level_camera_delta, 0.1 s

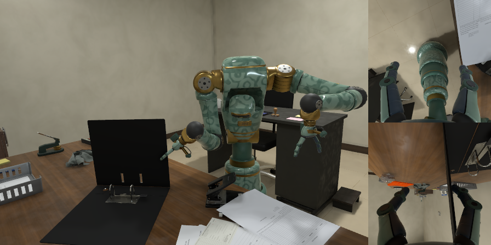R -92 359 971, -69 65 31, -40 2 -92, 61, tips 0 -35 96, 0 36 97. L 412 327 841, 0 100 0, -96 0 -27, 83, tips 0 50 96, 0 -49 97. Camera 1241, -1 23 97, 100 6 0

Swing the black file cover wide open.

R501509516494507502499t500501500i500499501 L500500500
